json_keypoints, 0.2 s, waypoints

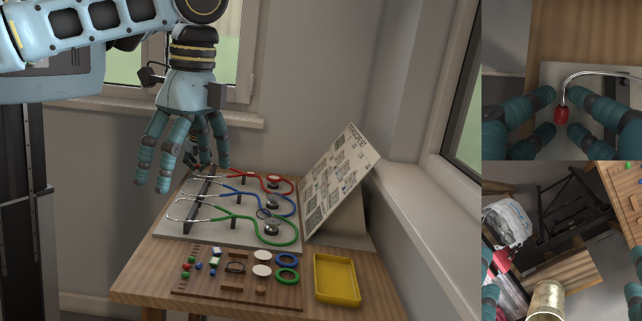R 535 -68 334, 0 0 -100, 0 100 0, 112, tips 19 -66 131, 19 66 131, -19 66 131, -19 -66 131. L 28 612 43, -24 40 -88, 86 51 0, 9, tips 19 13 131, 19 -13 131, -19 -13 131, -19 13 131. Base. Camera 868 -474 522, -49 81 -31, 83 54 9
{"right": {"points": [535.5, -68.2, 453.9, 535.3, -134.2, 334.0, 535.3, -2.5, 333.8], "thumb": [18.6, -65.8, 131.2], "index": [18.6, 65.7, 131.2], "middle": [-18.6, 65.7, 131.2], "ring": [-18.6, -65.7, 131.2]}, "left": {"points": [56.8, 564.2, 148.9, 40.8, 619.9, 42.8, 15.8, 605.0, 42.8], "thumb": [18.8, 12.5, 130.9], "index": [18.6, -12.7, 131.2], "middle": [-18.6, -12.6, 131.2], "ring": [-18.6, 12.6, 130.8]}, "base": [0.0, 0.0, 0.000]}

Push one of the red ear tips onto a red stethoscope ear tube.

{"right": {"points": [535.6, -68.0, 453.5, 535.5, -134.0, 333.6, 535.4, -2.3, 333.5]}, "left": {"points": [54.0, 564.8, 150.9, 34.1, 618.2, 44.8, 16.9, 607.9, 44.8], "thumb": [18.8, 9.5, 130.0], "index": [18.6, -7.7, 129.2], "middle": [-18.6, -7.6, 129.2], "ring": [-18.6, 8.6, 129.8]}, "base": [0.1, -0.1, 0.000]}
